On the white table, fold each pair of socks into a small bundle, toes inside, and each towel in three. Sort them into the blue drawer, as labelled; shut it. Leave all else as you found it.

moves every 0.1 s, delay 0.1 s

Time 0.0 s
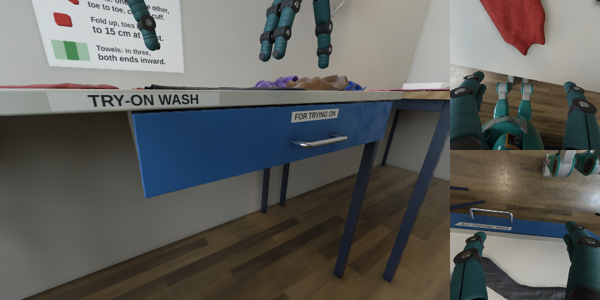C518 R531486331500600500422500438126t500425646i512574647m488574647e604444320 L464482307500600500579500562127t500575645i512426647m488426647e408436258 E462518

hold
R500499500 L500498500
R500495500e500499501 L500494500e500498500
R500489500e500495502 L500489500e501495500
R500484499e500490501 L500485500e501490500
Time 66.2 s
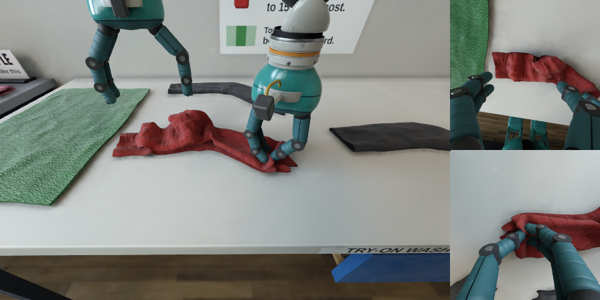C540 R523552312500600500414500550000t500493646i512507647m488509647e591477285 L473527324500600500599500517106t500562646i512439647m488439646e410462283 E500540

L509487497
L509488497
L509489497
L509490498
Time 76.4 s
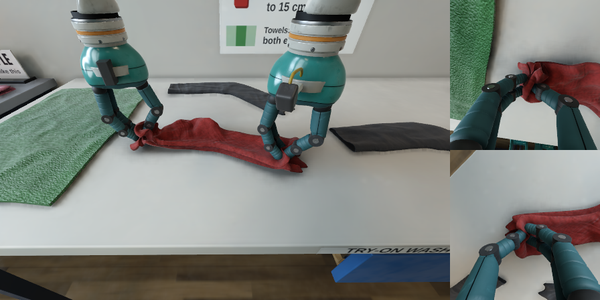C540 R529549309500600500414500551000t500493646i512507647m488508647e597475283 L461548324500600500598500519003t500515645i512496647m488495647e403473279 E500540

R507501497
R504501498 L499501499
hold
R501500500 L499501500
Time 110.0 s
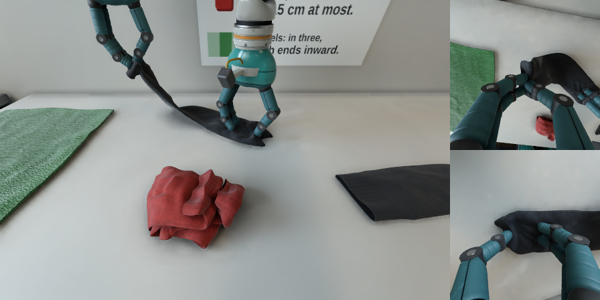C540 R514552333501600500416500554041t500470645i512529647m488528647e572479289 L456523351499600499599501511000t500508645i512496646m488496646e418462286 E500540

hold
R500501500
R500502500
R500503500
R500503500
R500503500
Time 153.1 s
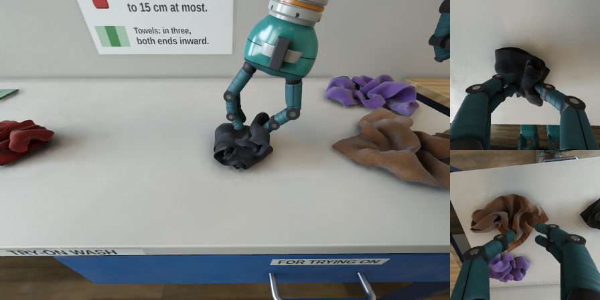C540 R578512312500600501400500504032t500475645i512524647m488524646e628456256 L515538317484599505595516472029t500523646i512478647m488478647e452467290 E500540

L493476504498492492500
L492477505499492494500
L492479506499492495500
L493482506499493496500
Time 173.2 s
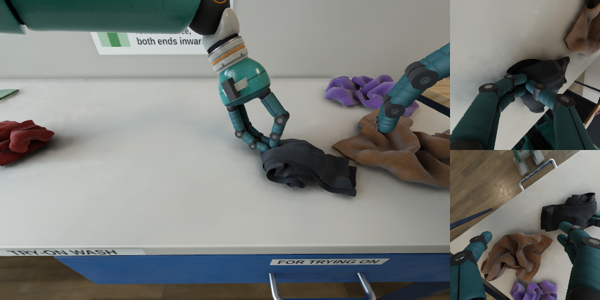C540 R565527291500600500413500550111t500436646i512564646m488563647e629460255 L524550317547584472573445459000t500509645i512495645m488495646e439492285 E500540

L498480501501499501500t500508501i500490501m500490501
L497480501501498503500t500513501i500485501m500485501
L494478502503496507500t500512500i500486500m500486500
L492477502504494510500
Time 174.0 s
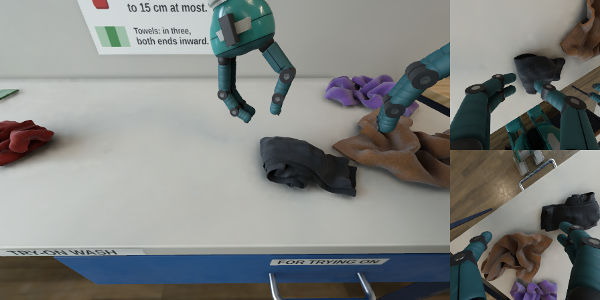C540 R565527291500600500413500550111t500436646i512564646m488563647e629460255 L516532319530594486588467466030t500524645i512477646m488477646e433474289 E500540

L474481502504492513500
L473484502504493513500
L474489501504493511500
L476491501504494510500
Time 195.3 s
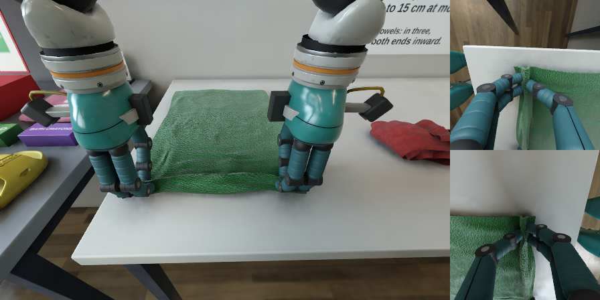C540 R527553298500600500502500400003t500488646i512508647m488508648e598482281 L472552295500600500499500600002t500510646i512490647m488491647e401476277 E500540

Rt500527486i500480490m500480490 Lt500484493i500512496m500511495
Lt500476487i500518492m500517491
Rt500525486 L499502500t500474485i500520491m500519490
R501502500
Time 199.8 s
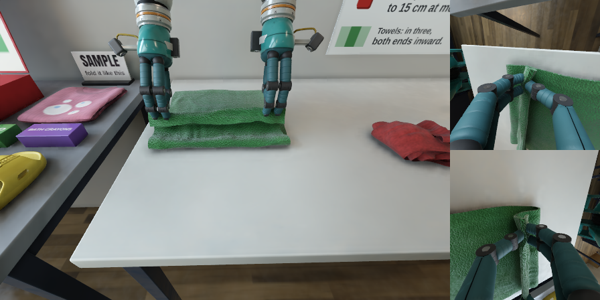C540 R527542336500592460501460408000t500491645i512507647m488509648e536477286 L471544334500590457499543590000t500508645i512492646m488492647e448477289 E500540

hold
hold
L500501500
hold
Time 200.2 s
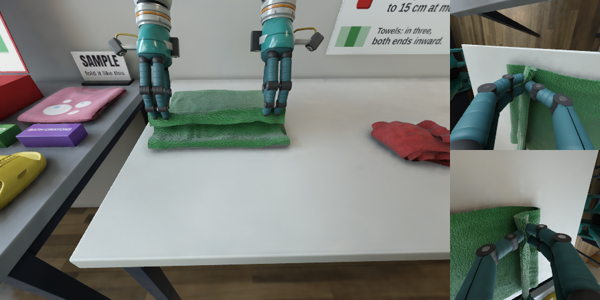C540 R527542336500592460501460408000t500491645i512507647m488509648e536477286 L471544334500590457499543590000t500508645i512492646m488492647e448477289 E500540

hold
hold
R500500501 L500500500504500500500
L500500500508500500500
R499500501 L499499500506500500500
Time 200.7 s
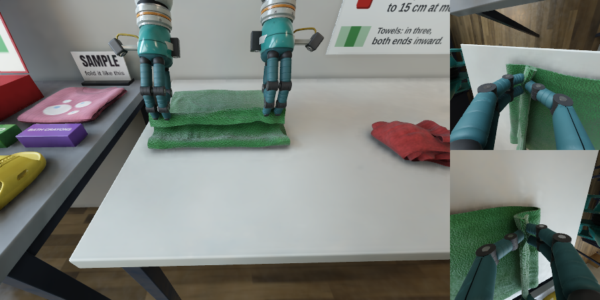C540 R527542336500592460501460408000t500491645i512507647m488509648e538477286 L471544334500592461499539592000t500508645i512492646m488492647e440476289 E500540

hold
R501501500
hold
R500500500
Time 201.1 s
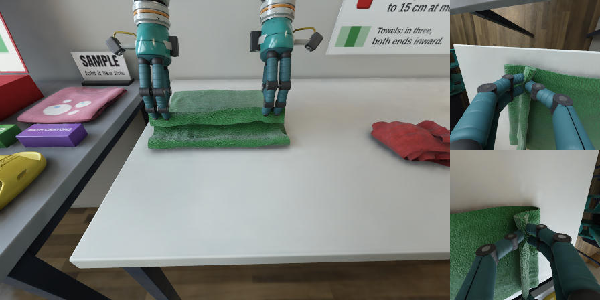C540 R527542336500592460501460408000t500491645i512507647m488509648e539477287 L471544334500593464499536593000t500508645i512492646m488492647e438476289 E500540

hold
L500500499
B501500500
L500500499
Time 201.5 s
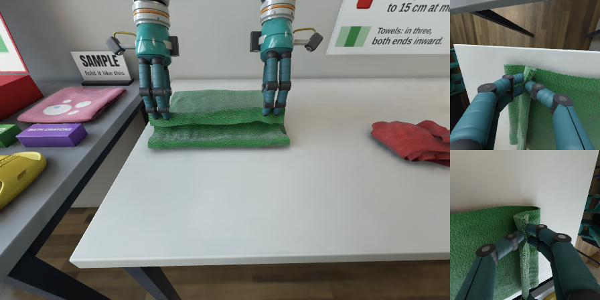C540 R527542336500592460501460408000t500491645i512507647m488509648e539477287 L471544334500593464499536593000t500508645i512492646m488492647e438476289 E500540

R500500500
hold
hold
hold
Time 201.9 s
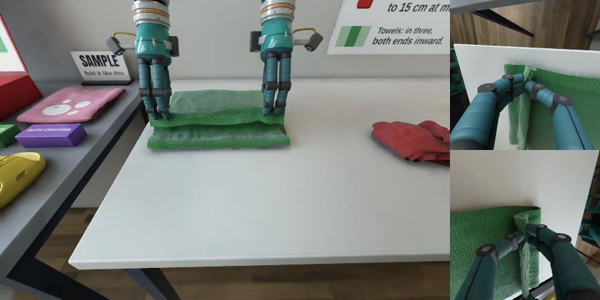C540 R526542336500592460501460408000t500491645i512507647m488509648e539477287 L471544334500593464499536593000t500508645i512492646m488492647e437476289 E500540

hold
hold
R500501500 L500500500
R500502501e509500502
R500503502501500500500e516500504
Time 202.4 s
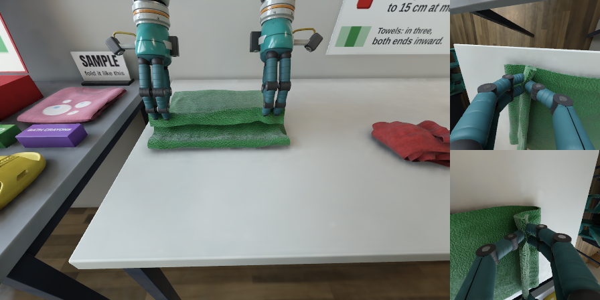C540 R526543336500592460501460408000t500491645i512507647m488509647e540477287 L471544334500593464499536593000t500508645i512492646m488492647e437476289 E500540

R500503502502500499500e521500505
R500502501502500499500e524500505
R501502499502500500500e526501504
R500501499502500501500e525501504
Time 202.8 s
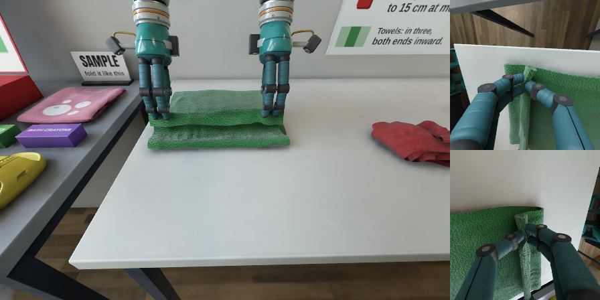C540 R526544336501593462501462407000t500491645i512507647m488509647e550477289 L471544333500593464499536593000t500508645i512492646m488492647e438476289 E500540

R500498500503500501500e522499502
R500500498502500500500e517501501
hold
R500500500501500500500
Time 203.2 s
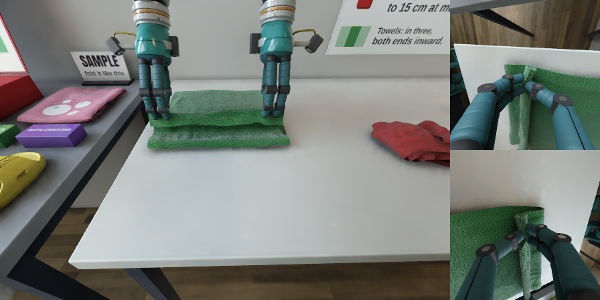C540 R526544336501594465501465406000t500491645i512507647m488509647e557477290 L471544334500593464499536593000t500508645i512492646m488492647e437476289 E500540

hold
hold
hold
R500500499 L500500499
R500500498 L500500498 B502500500
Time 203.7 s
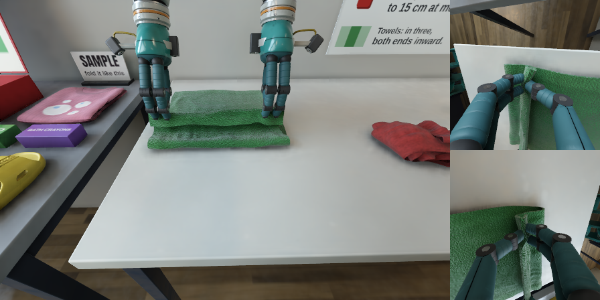C540 R526544336501594466501466406000t500491645i512507647m488509647e558477290 L471544334500593464499536593000t500508645i512492646m488492647e437476289 E500540

R501500496 L500500496 B504500500
R501500494 L500500495 B506500500
R501500493 L500501493 B508500500
R501500491 L500500491 B509500500
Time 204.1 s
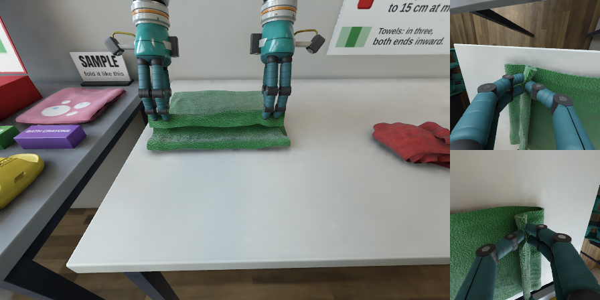C540 R526544334501594466501466406000t500491645i512507647m488509647e563477290 L472544332500593464499536593000t500508645i512492646m488492647e434476289 E500540

R501500491 L500500491 B509501500
R501500491 L500500491 B509501500
R501500492 L500500492 B509500500
R501500493 L500500493 B508500500
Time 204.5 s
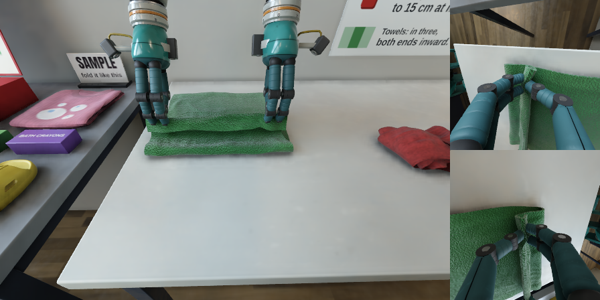C540 R527543330501594466501466406000t500491645i512507647m488509647e569478290 L472544328500593464499536593000t500508645i512492646m488492647e429476288 E500540

R501500494 L500500495 B506500500
L500500496
hold
hold
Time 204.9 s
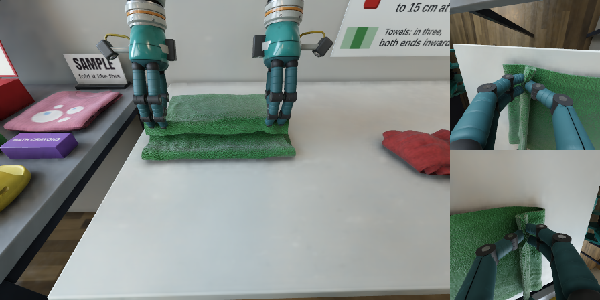C540 R527544328501594466501466406000t500491645i512507647m488509647e571478289 L472544325500593464499536593000t500508645i512492646m488492647e427475287 E500540

hold
hold
hold
hold
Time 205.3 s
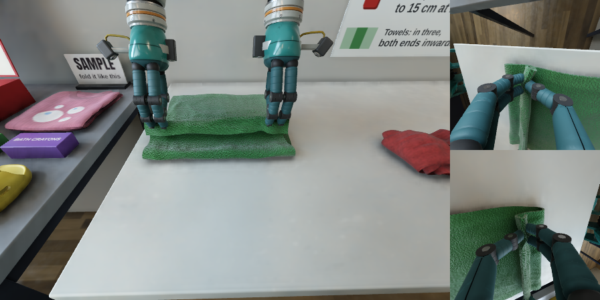C540 R527544328500594466501466406000t500491645i512507647m488509647e571478289 L472544325500593464499536593000t500508645i512492646m488492647e427476287 E500540

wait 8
R500500500 L500500500
hold
hold
hold
hold
hold
R500502501 L500501501
R500504503499500500500 L499503503
R500507504 L499505504
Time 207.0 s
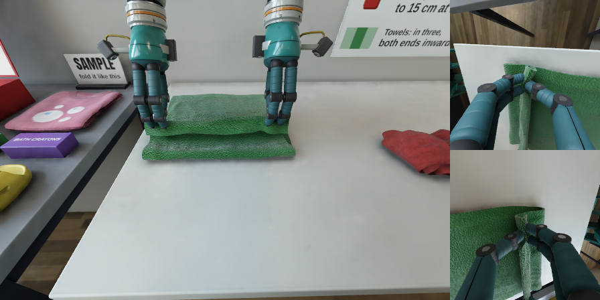C540 R527544329500594466501466406000t500491645i512507647m488509647e569479289 L472544326500593464499536593000t500508645i512492646m488492647e428476288 E500540

R500508504499500500500 L499507504
R501508504499500500500 L499507504
R501508503 L500508503
R500508503 L500507503
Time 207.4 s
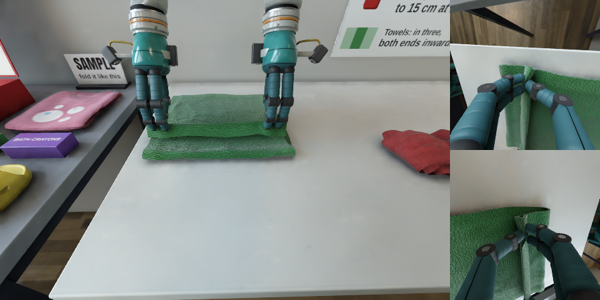C540 R527547330500593464502464407000t500491645i512507647m488509647e565480289 L472547328500593464499536593000t500508645i512492646m488492647e430478288 E500540

R500506502 L500506502
R500503501
hold
hold
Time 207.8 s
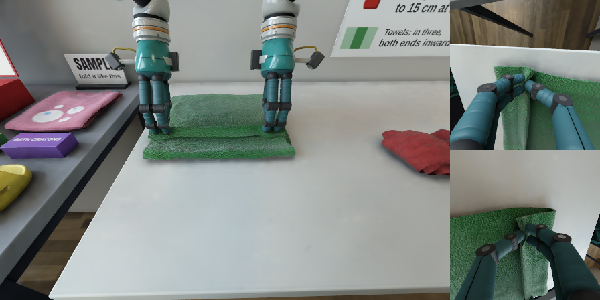C540 R527549331500593464501464407000t500491645i512507647m488509647e564481289 L472549328500593464499536593000t500508645i512492646m488492647e431478288 E500540

R500500501i500481490 L500500501501500500500
R500500502501500500500t500515492i500489494m500487493 L499500502t500485492i500510495m500511494
R500500503t500498498i500504498m500503498 L499500503502500500500t500503498i500495499m500496498
R500500503502500500500t500486500i500515500m500513499 L500500503t500515500i500485500m500486499
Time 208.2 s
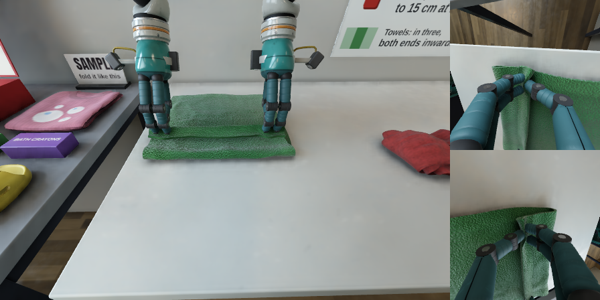C540 R527549332500594465501465406003t500490644i512509646m488511646e564481289 L472549329500594466499534594002t500509644i512490646m488490646e431478288 E500540

R500500502t500483501i500516500m500515500 L500500502502499500500t500518500i500484500m500485500
R500499502501500500500t500484501i500514500m500513500 L500499502t500516501m500486501
R500499502501500500500t500493500i500506500m500506500 L500499502501500500500t500507501i500494501m500494501
R500499502502500500500t500499500 L500500502502500500500
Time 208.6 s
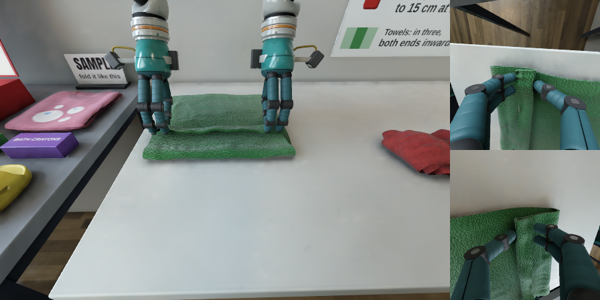C540 R527549333500594467502467406032t500474645i512524646m488524646e564481289 L472549330501594467498533594032t500525645i512476646m488476646e431478288 E500540

R500500502 L500500502
R500500502501501500500 L500500502501500499500t500496499i500503499m500503499
R499500502501500500500t500504499i500497499m500496499 Lt500493498i500506499m500506499
Rt500507498i500494499m500493499 L500500501t500495498i500504499m500504499
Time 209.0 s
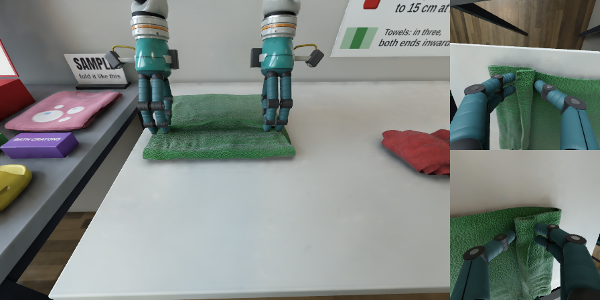C540 R527549334500595469501469405029t500477645i512523646m488522646e565481289 L472549331501595469499531595025t500521644i512479646m488479646e430478288 E500540

Rm500494499 Lt500498500
Lm500501500
Rt500501500m500499500 Lt500501501m500500501
Rt500499501i500500501
R500499500t500498502i500501501m500501501 L500499500501500501500
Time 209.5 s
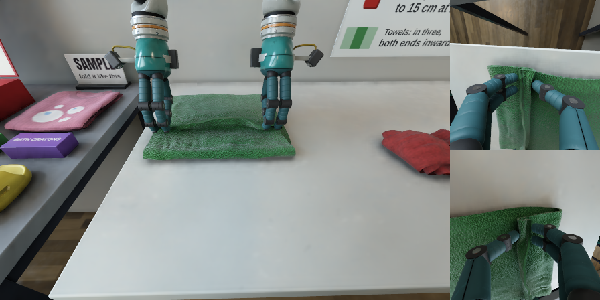C540 R527549334500595469501469405020t500481644i512518645m488518645e564480289 L472549331501595469499531595024t500521645i512480646m488480646e430478288 E500540

R500494502503500500500t500498501 L500494502503500501500i500500501
R500488504505500500500 L500488504505500500500
R500483503507500500500 L500483504507500500500
R501481502509501500500t500496500i500504500m500505500 L500480503508500501500t500504500i500497500m500497500
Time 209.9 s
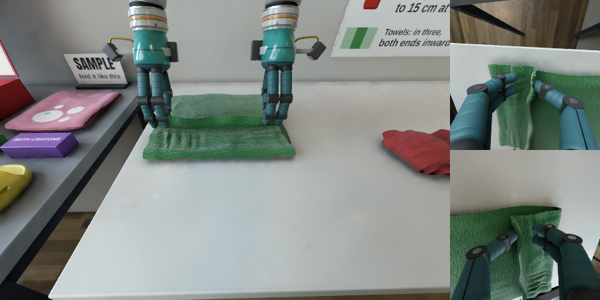C540 R526545335501597475501475403023t500479645i512519646m488519646e569478289 L472544332500597476498524597024t500521645i512480647m488480647e426474287 E500540

R501479501510501500500 L500478501509501501500
R500485500506500500500m500504500 L500485500507501500500i500497500m500497500
hold
hold
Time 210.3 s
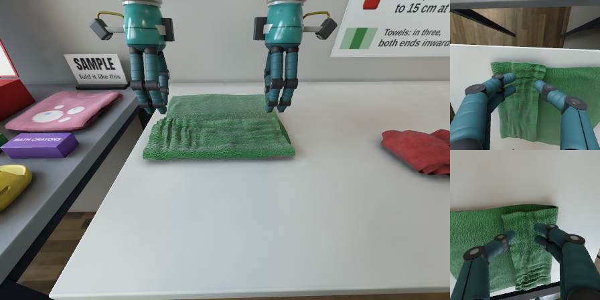C540 R527539335501599484501484401030t500476645i512523646m488523646e575475289 L471538333500599485499515599031t500525645i512477647m488477647e421470287 E500540

hold
hold
hold
B500497502
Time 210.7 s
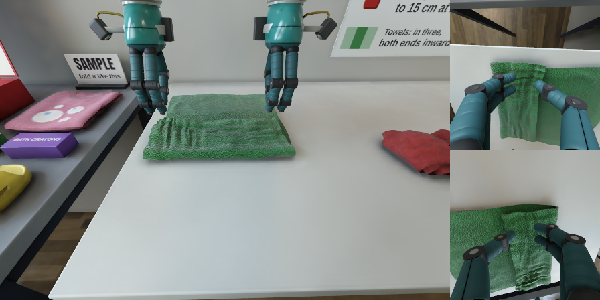C540 R527539335500599484501484401030t500476645i512523646m488523646e575475289 L472538333500599485499515599031t500525645i512477647m488477647e421470287 E500540

B500491506
B499483511
B499476515
B499471518
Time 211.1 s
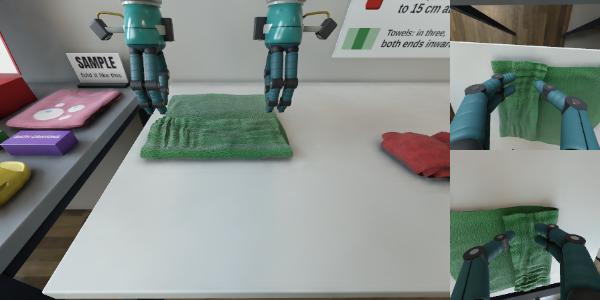C540 R527539335501599484501484401030t500476645i512523646m488523646e576475289 L472538333500599485499515599031t500525645i512477647m488477647e421470287 E500540

B499469519
B499470518
B499473517
B499479514
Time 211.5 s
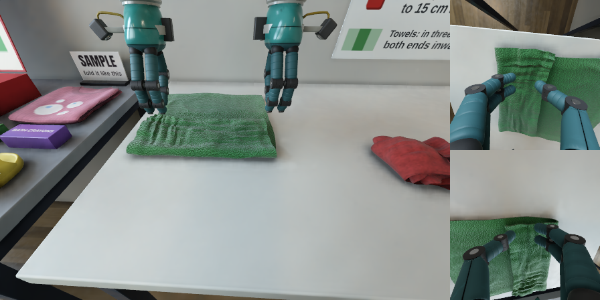C540 R527539335500599484501484401030t500476645i512523646m488523646e575475289 L471538333500599485499515599031t500525645i512477647m488477647e421470287 E500540

B499486509
B500493504
B504495503
B512490506
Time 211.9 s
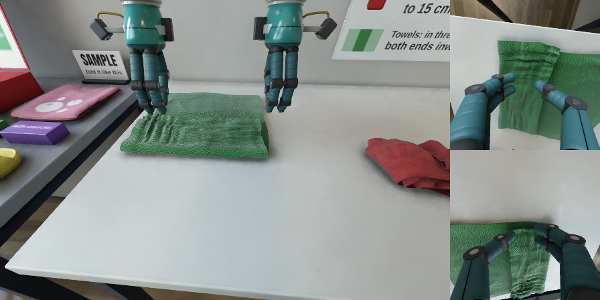C540 R527539335501599484501484401030t500476645i512523646m488523646e576475290 L472538333500599485499515599031t500525645i512477647m488477647e421470287 E500540

B521482510
B529475513
B533471515
B534470516
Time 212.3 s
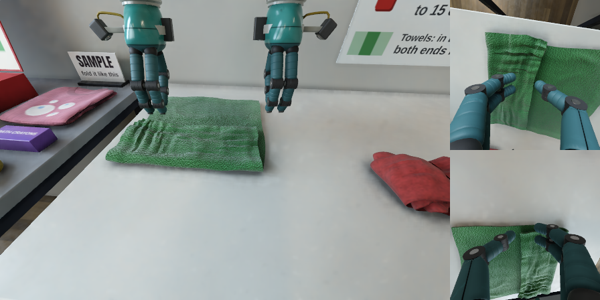C540 R527539335500599484501484401030t500476645i512523646m488523646e575475289 L472538333500599485499515599031t500525645i512477647m488477647e421470286 E500540

B531472516
B526477513
B518484509
B508492504
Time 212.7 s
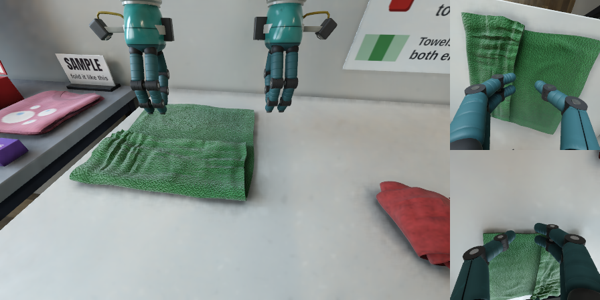C540 R527539335500599484501484401030t500476645i512523646m488523646e575474289 L471538333499599485499515599031t500525645i512477647m488477647e421470286 E500540

hold
hold
hold
hold
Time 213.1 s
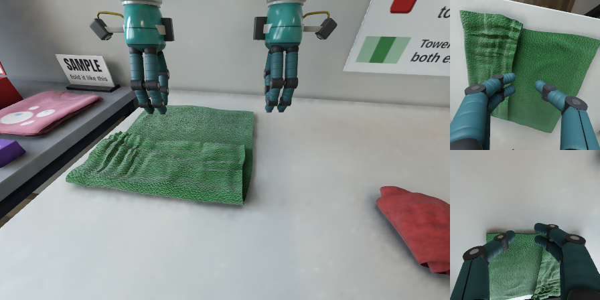C540 R527538335501599484501484401030t500476645i512523646m488523646e576475290 L472538333500599485499515599031t500525645i512477647m488477647e421470287 E500540

hold
hold
hold
R495500504502502500500t500498500i500502500m500502500 L495500507502502500500t500501501i500498500m500498500
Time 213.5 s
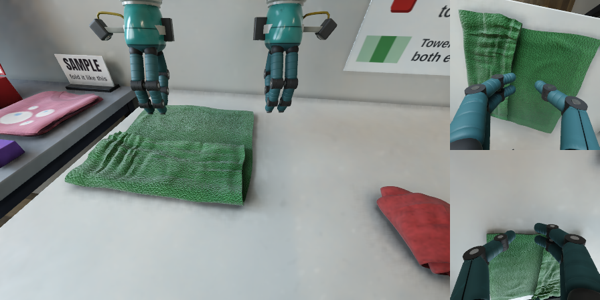C540 R527539335500599484501484401030t500476645i512523646m488523646e575475289 L472538333500599485499515599031t500525645i512477647m488477647e421470287 E500540

R489500510503504500500 L489500516503504500500
R484500514505506500500 L484500523505506499500
R481499515506507499500 L482499527506507499500
R481499516507507499500 L481499528506507499500
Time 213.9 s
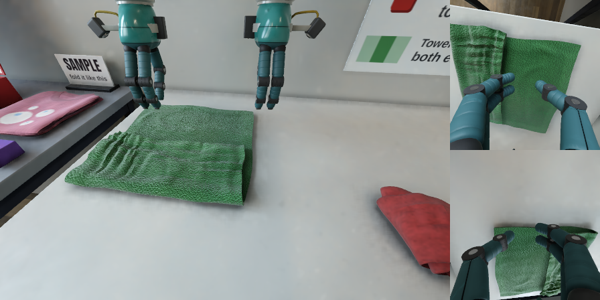C540 R521539341500600491493491401034t500474645i512525646m488525646e569474290 L465538342500600491507509599034t500526646i512475647m488475647e421469287 E500540

R481499516507507500500 L482499527506507499500
R484500514506506500500 L484500524506506500500
R487500511504505500500 L488500519505505500500
R493500506502503500500 L493500511
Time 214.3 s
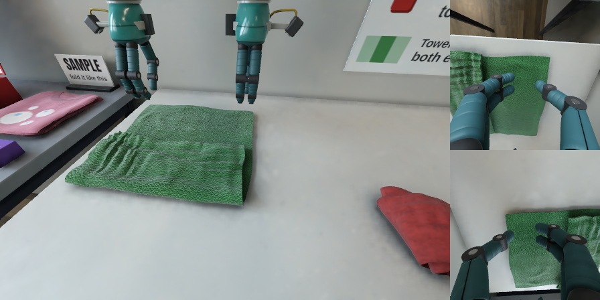C540 R513538347500600499483499401034t500474645i512525646m488525646e561474290 L458538353500600500517500599034t500526646i512475647m488475647e423470287 E500540

R498500502501501500500
hold
hold
hold
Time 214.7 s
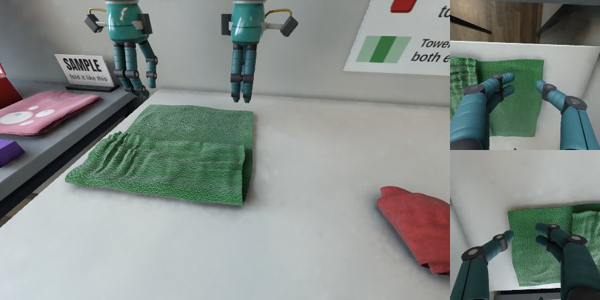C540 R513538348500600500483500401034t500474645i512525646m488525646e560474290 L458538353500600500517500599034t500526646i512475647m488475647e423470287 E500540

hold
R500504501 L500505501
R500510502 L500510502
R500515503 L500515503
R500517503 L499517503
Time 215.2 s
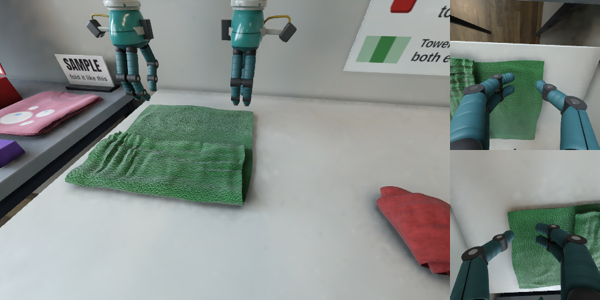C540 R513543349500600500483500401034t500474645i512525646m488525646e558476290 L458542354500600500517500599034t500526646i512475647m488475647e425472287 E500540

R500518502 L499519502500501501500
R499518501 L500518501
R500515500 L501515500500500500500
R500513499 L500512499
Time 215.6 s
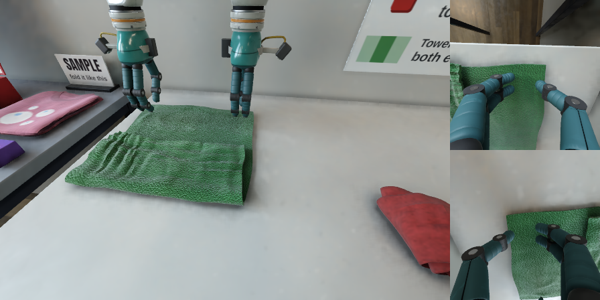C540 R513550349500600500483500401034t500474645i512525646m488525646e556480289 L458550355500600500518500598034t500526646i512475647m488475647e428476287 E500540

R500508500 L500508499
hold
hold
hold
hold
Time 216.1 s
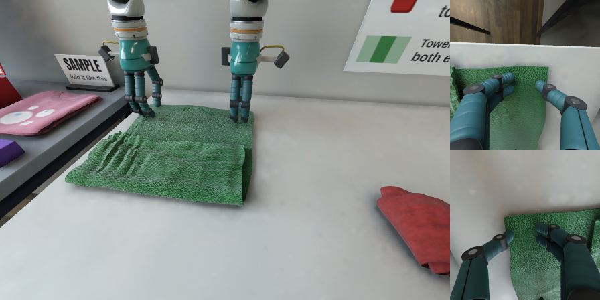C540 R513552349500600500483500401034t500474645i512525646m488525646e555481289 L458551355500600500517500598034t500526646i512475647m488475647e428477287 E500540

R500501500 L500501500
R500502500 L500502500
R500503500 L500503500
R500503500 L500503500
R500503500 L500503500
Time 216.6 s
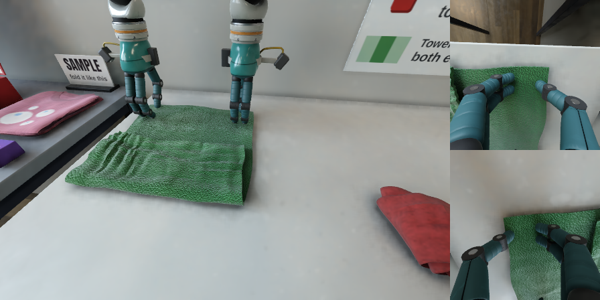C540 R513552349500600500483500401034t500474645i512525646m488525646e555481289 L458552355500600500517500598034t500526646i512475647m488475647e428478287 E500540

R500503500
R500504500 L500503500t500500499
Rt500500501
Lt500501499
Rt500503500i500498500m500498500
